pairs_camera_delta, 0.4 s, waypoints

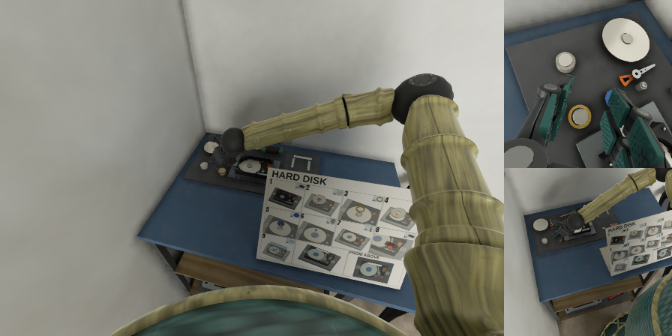R -131 -29 897, -33 23 92, 81 -42 40, 45. Base. Head -8 46. Camera 698, 0 -70 -72

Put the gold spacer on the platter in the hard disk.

position x=-1 y=+18 z=+18 rotation rx=+0.0 ry=+0.2 rz=+0.2 | base forward=+0 left=+0 turn_left=+0.0
